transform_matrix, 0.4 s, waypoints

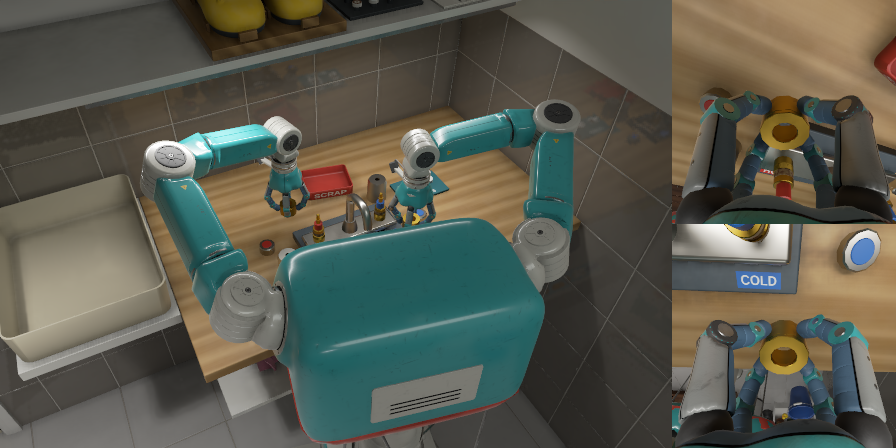R 352 -143 911, 1 0 -100, -50 -86 0, 36, tips 0 -25 123, 24 0 123, 0 25 123, -25 0 123. L 490 131 897, -1 0 -100, 98 -20 -1, 36, tips 0 25 122, 24 0 123, 0 -24 123, -25 0 123. Base. Camera -542 255 1857, 69 -17 -70, -24 -97 0
right matrix: 0.864 -0.503 0.006 0.352 -0.503 -0.864 -0.005 -0.143 0.008 0.001 -1.000 0.911; gripper: 0.036; thumb: 0.000 -0.025 0.123; index: 0.024 0.000 0.123; middle: 0.000 0.025 0.123; ring: -0.025 0.000 0.123
left matrix: 0.199 0.980 -0.007 0.490 0.980 -0.199 0.001 0.131 -0.001 -0.007 -1.000 0.897; gripper: 0.036; thumb: 0.000 0.025 0.122; index: 0.024 0.000 0.123; middle: 0.000 -0.024 0.123; ring: -0.025 0.000 0.123
base: 0.000 0.000 0.000

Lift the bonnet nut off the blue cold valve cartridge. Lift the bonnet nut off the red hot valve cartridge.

right matrix: 0.848 -0.530 -0.001 0.328 -0.530 -0.848 -0.007 -0.158 0.003 0.007 -1.000 0.849; gripper: 0.021; thumb: 0.000 -0.009 0.116; index: 0.003 0.000 0.113; middle: 0.000 0.001 0.111; ring: -0.001 0.000 0.111
left matrix: 0.518 0.855 0.000 0.506 0.855 -0.518 -0.003 0.142 -0.003 0.001 -1.000 0.851; gripper: 0.021; thumb: 0.000 0.011 0.116; index: 0.003 0.000 0.112; middle: -0.001 -0.002 0.112; ring: -0.003 0.000 0.112
